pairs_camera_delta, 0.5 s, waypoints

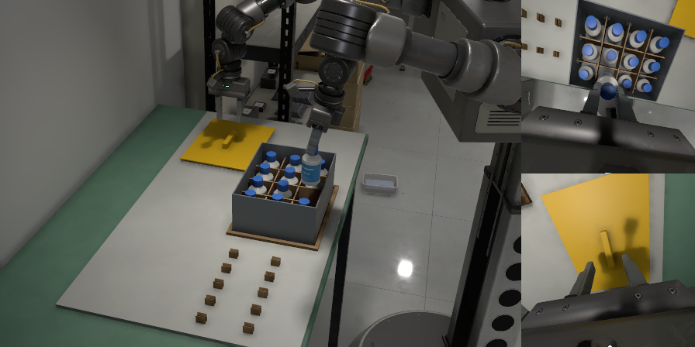R -91 -166 1951, -2 85 52, -95 -17 24, 50. L 122 -64 1567, -22 80 55, 26 -50 83, 26. Base. Camera 1824, 2 -85 -52

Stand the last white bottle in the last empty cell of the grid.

R: position x=+0 y=+0 z=+0 | L: position x=-2 y=+73 z=+45 rotation rx=+0.4 ry=-0.2 rz=+0.3 grip=-9 | base forward=+0 left=+0 turn_left=+0.0
